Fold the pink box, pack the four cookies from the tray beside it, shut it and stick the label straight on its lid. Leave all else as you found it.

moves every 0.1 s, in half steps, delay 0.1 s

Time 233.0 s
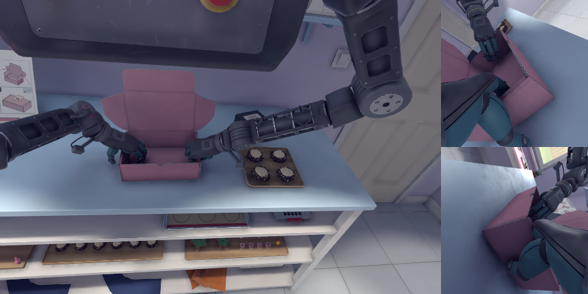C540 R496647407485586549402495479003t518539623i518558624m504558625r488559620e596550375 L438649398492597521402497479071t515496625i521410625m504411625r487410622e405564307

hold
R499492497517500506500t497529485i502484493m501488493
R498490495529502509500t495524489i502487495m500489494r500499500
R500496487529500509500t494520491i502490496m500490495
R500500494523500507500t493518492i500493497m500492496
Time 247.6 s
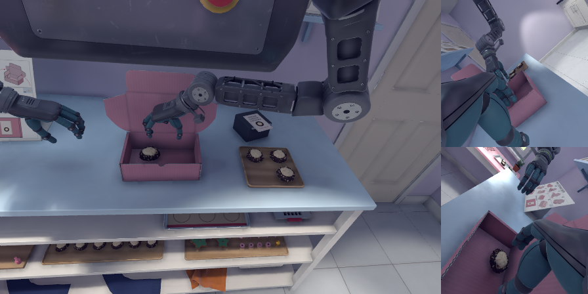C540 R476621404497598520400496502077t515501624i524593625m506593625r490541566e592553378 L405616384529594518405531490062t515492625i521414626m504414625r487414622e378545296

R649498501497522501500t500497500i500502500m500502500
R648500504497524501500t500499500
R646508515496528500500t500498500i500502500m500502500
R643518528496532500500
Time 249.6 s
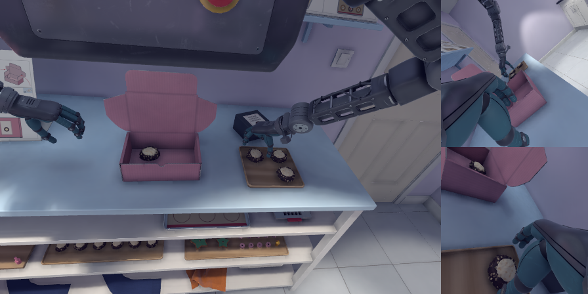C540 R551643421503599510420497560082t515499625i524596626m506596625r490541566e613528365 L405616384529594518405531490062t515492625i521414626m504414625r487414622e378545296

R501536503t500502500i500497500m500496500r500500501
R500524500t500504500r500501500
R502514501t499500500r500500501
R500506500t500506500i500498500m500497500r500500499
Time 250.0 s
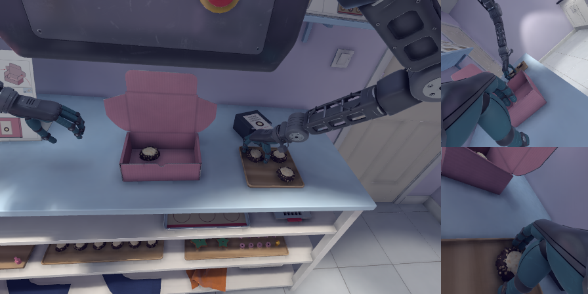C540 R551649422503599510420497560074t515503625i523593625m506592625r490541566e611532365 L405616384529594518405531490062t515492625i521414626m504414625r487414622e378545296

Rt500499500i500499500m500499500r500499500
Rm500501500
Rt500504500i500495500m500494500
Rt500510500i500488500m500488500
Rm500488500
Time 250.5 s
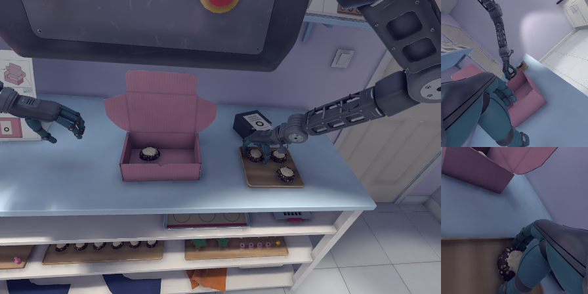C540 R551650422504599510420497560069t515504625i523589625m506588625r490540566e611532366 L405616384529594518405531490062t515492625i521414626m504414625r487414622e378545296

R500502500t500505500i501500500m500500499
Rt501505500i500502500m500499499r500501499
Rt501511500i500498500m500495499r500500497
Rt501515499i499493500m500491499
Rr500500497
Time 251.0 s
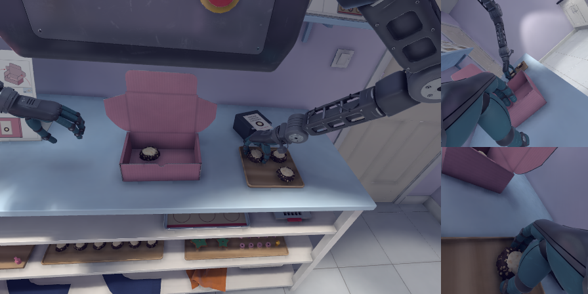C540 R551650422504599510420497560060t515509625i524583626m506584625r490540564e611532366 L405616384529594518405531490062t515492625i521414626m504414625r487414622e378545296

Rt501518498i499492499m500489498r500500497
hold
Rt501518498m500489498r500500497
Rr500501497
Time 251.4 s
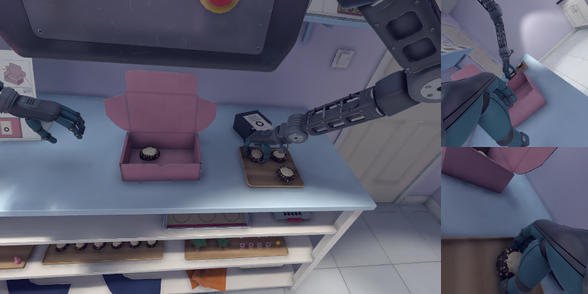C540 R551650422504599510420497560058t515509624i523581625m506583625r490540560e611532366 L405616384529594518405531490062t515492625i521414626m504414625r487414622e378545296

R500492500
R500476500
R493450497502498501500r500501498
R482422491500492500500
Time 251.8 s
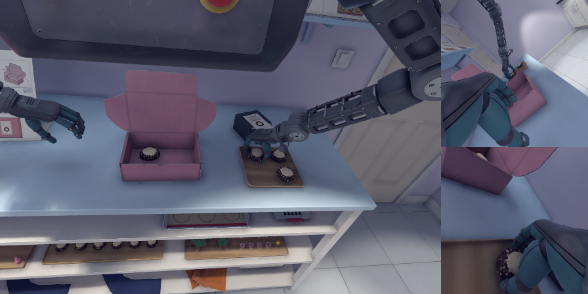C540 R551645421503599510420497559058t515509624i523581625m506583625r490541558e613529365 L405616384529594518405531490062t515492625i521414626m504414625r487414622e378545296

R450416479500480500500
R413428465500464500500r500501499
R381444447500454500500
R374448442500450500500
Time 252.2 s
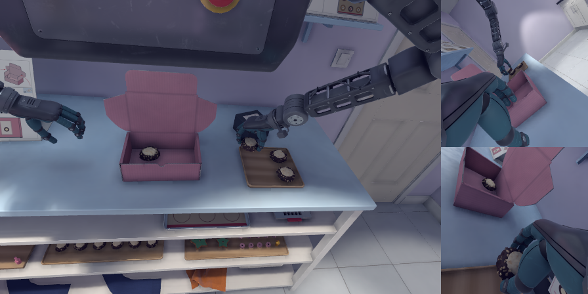C540 R535630415501599511409497541058t515509624i523581625m506583625r490543556e616520373 L405616384529594518405531490062t515492625i521414626m504414625r487414622e378545296

R373454441498452499500
R369460446497454501500
R360470452497458501500
R357480461499466502500
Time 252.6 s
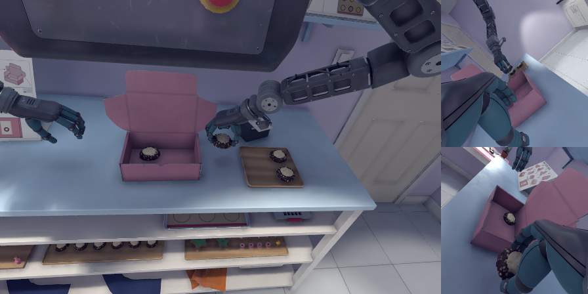C540 R509622404498599511401497510058t515509624i523581625m506583625r490543556e610529382 L405616384529594518405531490062t515492625i521414626m504414625r487414622e378545296

R354490468500474500500
R354500473500480500500
R353504477498484499500
R352506478497484501500e380586534
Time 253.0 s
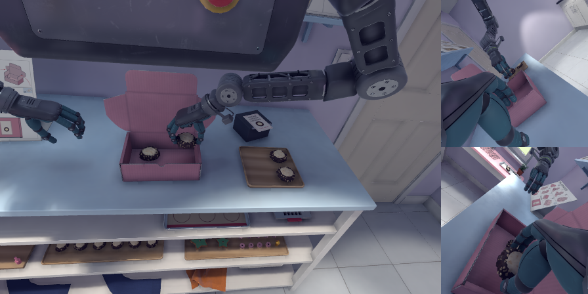C540 R480621398496599510400497494058t515509624i523581625m506583625r490543556e592549388 L405616384529594518405531490062t515492625i521414626m504414625r487414622e378545296

R367520480499486502500e385568527
R396546482500490500500
R432572483500494500500t500518498i500493499
R466588487
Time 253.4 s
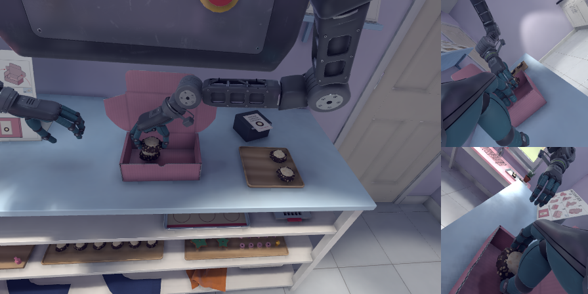C540 R457629394496599510401497486058t515509624i523581625m506583625r490543556e571561392 L404616384529594518405531490062t515492625i521414626m504414625r487414622e378545296

R491584490
R503570493
R501550496
R500538500
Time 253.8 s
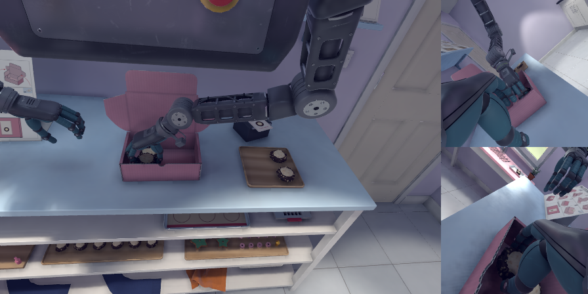C540 R456644393495599510401497486058t515509624i524581625m506583625r490543556e566564389 L405616384529594518405531490062t515492625i521414626m504414625r487414622e378545296

R500530500
R502530501
R500522500
R500512500
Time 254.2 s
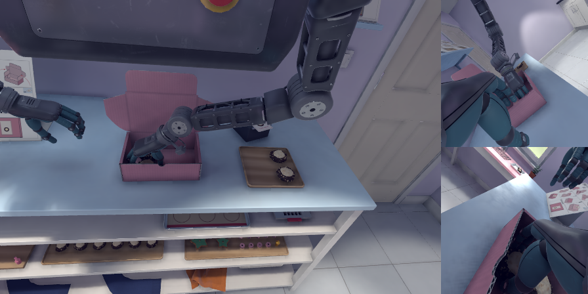C540 R456650393495599510401497486058t514509624i524581625m506583625r490543556e564565389 L405616384529594518405531490062t515492625i521414626m504414625r487414622e378545296

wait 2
Rt500510500i500497500m500495500
Rt501500500i500500501m500499500
Rt500498500i500502500m500502500
Rt500496500i500504500m500504500
Rt500491500i500512500m500510500r500499502
Rt501490500m500511500r500499505
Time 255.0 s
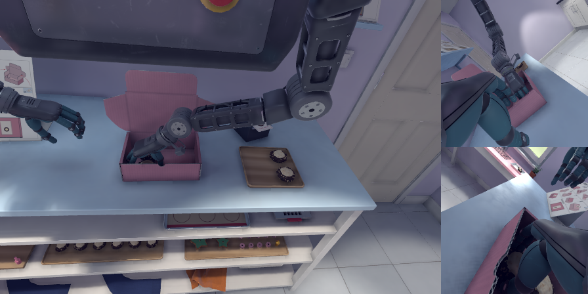C540 R456650393495599510401497486064t514507624i524586625m506585625r490542556e563565388 L405616384529594518405531490062t515492625i521414626m504414625r487414622e378545296

Rt501490500i500506500m500512499r500497506
Rt501490500m500512499r500498506
Rt502491499r500499505
Rt502491499m500511498
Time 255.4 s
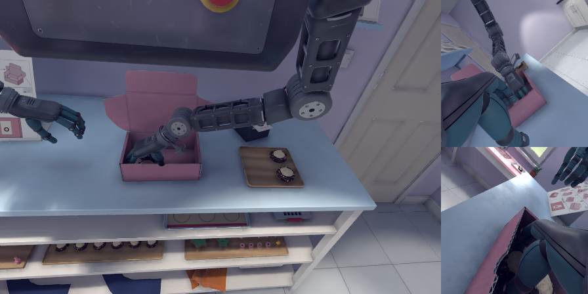C540 R456650393496599510401498486078t514500625i524592625m506593626r490540564e563565388 L405616384529594518405531490062t515492625i521414626m504414625r487414622e378545296

R497488501t502498499m500504499r500500502
R499458504t501506501i499497500m500496500
R499426508t500515501i499493500m500490500r500501498
R502406511t500520501i499491501m500488500r500500497
